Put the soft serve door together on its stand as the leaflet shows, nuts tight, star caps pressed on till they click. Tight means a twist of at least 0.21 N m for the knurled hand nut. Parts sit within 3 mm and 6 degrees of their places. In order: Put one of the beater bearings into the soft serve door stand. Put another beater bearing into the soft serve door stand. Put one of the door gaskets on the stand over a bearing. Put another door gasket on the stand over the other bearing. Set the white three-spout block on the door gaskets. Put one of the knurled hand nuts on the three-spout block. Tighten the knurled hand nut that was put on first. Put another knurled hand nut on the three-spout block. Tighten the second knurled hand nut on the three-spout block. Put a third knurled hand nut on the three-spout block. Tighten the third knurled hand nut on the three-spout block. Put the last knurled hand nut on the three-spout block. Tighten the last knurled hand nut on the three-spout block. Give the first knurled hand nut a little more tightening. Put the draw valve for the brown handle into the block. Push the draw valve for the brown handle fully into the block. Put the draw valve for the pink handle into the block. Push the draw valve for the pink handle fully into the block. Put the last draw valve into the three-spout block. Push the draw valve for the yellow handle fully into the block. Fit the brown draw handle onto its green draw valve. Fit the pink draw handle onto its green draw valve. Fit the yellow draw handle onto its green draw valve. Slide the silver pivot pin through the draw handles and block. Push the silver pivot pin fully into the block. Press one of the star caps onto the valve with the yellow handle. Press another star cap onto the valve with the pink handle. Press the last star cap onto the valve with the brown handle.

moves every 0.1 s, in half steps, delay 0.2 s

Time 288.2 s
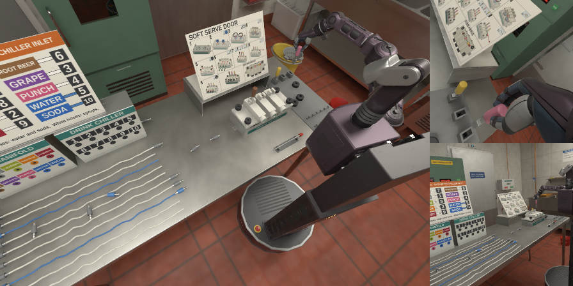C559 R621669502500600500412500548014t513525604i521551606m506553606r491534548l482535544e679632439

R408486427e480472500
R412488425e476468498
R415486420
R421488414
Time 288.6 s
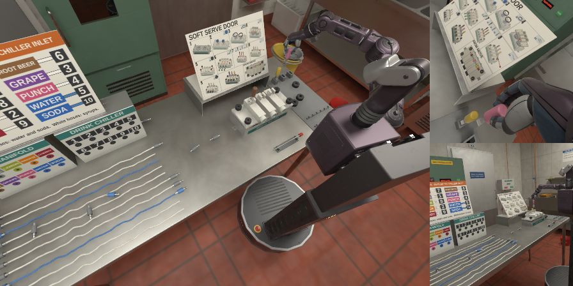C559 R603665489500600500412500548014t513525604i521551606m506553606r491535547l482535543e677626438

R427486410
R434488407
R438488403t503518494i497490496r500501499e471462490
R444490400e469456486
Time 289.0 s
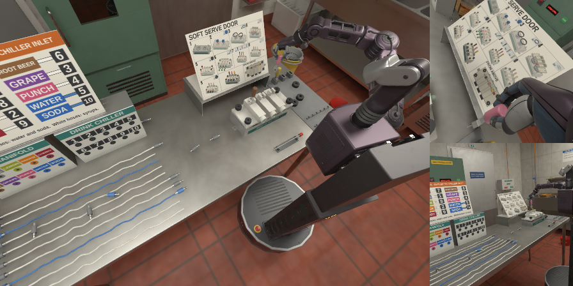C559 R587663472500600500412500548014t513525604i521551606m506553606r491535547l482535543e671620438

R448488398e465460487
R450488396e461464485
R450490398e455464484
R452490404
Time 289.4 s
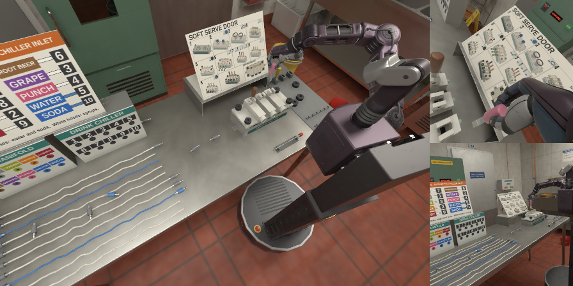C559 R576661452500600500412500548014t514525605i520551605m506552605r492536547l482535543e665612435

R462494421
R474500446
R485504469
R493504487
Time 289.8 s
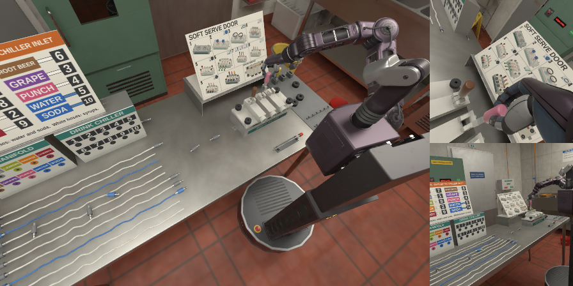C559 R568659435500600500412500548014t514525605i520551605m506552605r492536547l482535543e656605432

R498502494
Rt500519494
hold
hold
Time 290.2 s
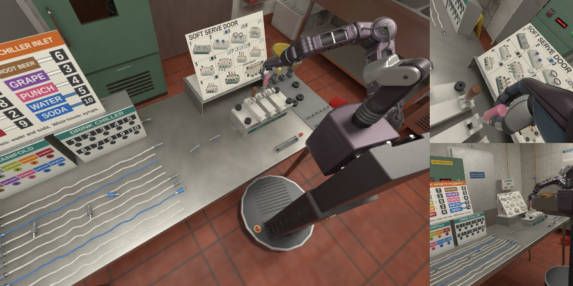C559 R567660432500600500412500548014t514525605i520551605m506552605r492536547l482535543e653605431

R500500496500494500500
R500502496502486498500
R500504496502484498500
R500508496
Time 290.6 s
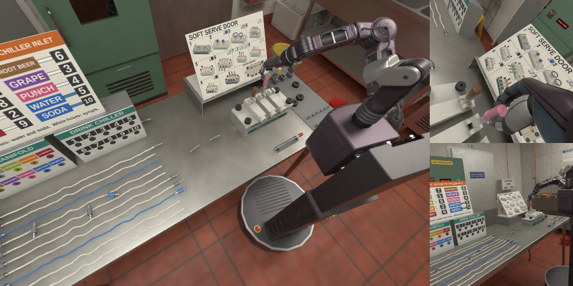C559 R567660432500600500411500545014t513525605i520551605m506552605r492536547l482535543e654605432

R500510496
R500512498
R498512498
R498512498
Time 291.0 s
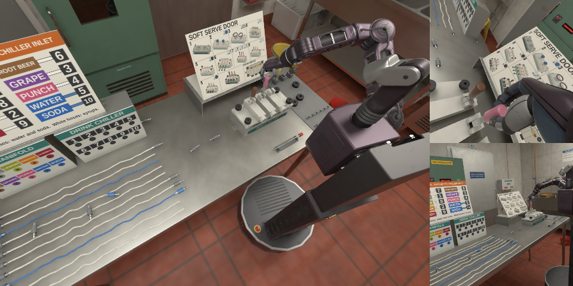C559 R567662432501600501408500540014t513525605i520551605m506552605r492536547l482535543e654607433

R498512498i499491497
R500510498
R500510498
R498498498
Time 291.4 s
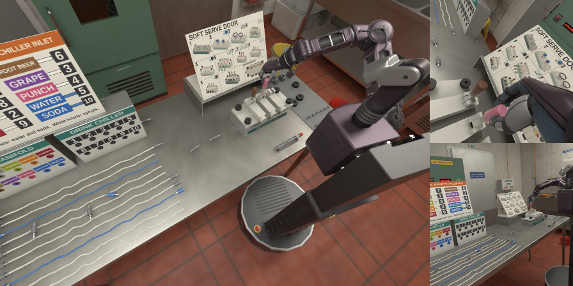C559 R567664432501600501408500540014t513525605i520551605m506552605r492536547l482535543e654608433

hold
hold
R500500498
hold
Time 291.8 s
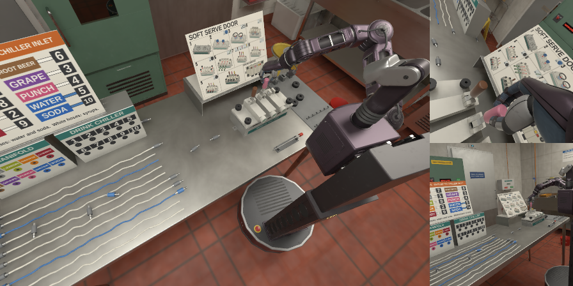C559 R567664432501600501408500540014t513525605i520551605m506552605r492536547l482535543e654608433

hold
R498496498
R498492498
hold
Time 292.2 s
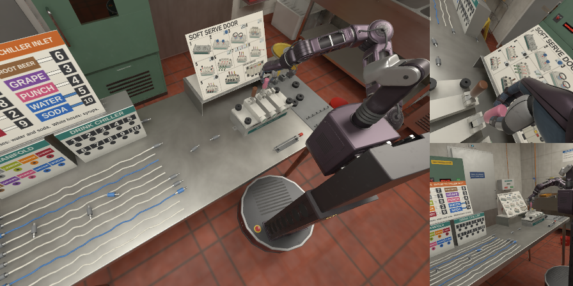C559 R567664432501600501408500540014t513525605i520551605m506552605r492536547l482535543e654608433

hold
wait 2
R500498498502506500500
R500498498502512500500
R500500496
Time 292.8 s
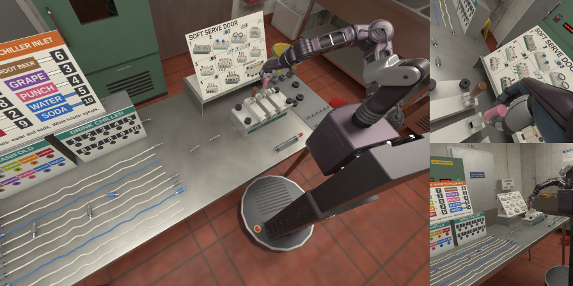C559 R567663432501600501408500540014t513525605i520551605m506552605r492536547l482535543e654608433

hold
R500504498
R500508498
R500512498
